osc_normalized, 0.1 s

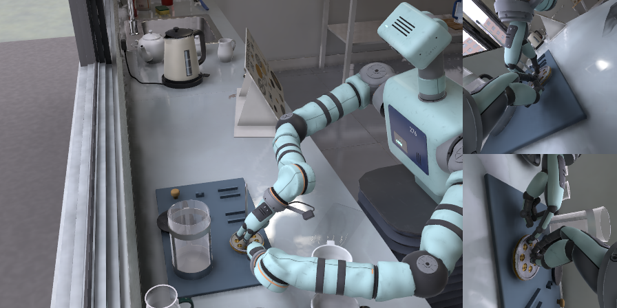R 599 78 39, 19 -40 -90, 90 43 -1, 3, tips 12 32 105, 20 47 105, 5 49 106. L 602 159 9, -2 -34 -94, -14 93 -33, 0, tips 28 -66 79, 24 -93 102, 5 -34 54. Base. Camera 866 1032 889, -20 -83 -52, -97 25 -2

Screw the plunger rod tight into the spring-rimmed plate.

[-0.003, 0.001, -0.006, -0.001, 0.002, -0.021, 1.00, 0.000, 0.000, 0.000, 0.000, 0.000, 0.000, 0.000, 0.000, 0.000, 0.000, 0.000, 0.000, 0.000, 0.000, 0.000, 1.00, 0.000, 0.000, 0.000, 0.000, 0.000, 0.000, 0.000, 0.000, 0.000, 0.000, 0.000, 0.000]
